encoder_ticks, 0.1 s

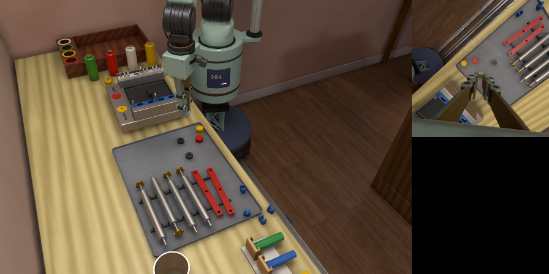R joints 18 27 111 1 41 -80, 687 -211 180, 2 1 -100, 87 -49 2, 13. Torso joints 34. Base. Camera 1701 -249 980, -73 8 -68, 11 99 0
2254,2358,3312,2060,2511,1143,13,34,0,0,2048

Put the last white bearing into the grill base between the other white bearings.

2290,2330,3352,2049,2509,1047,0,34,0,0,2048
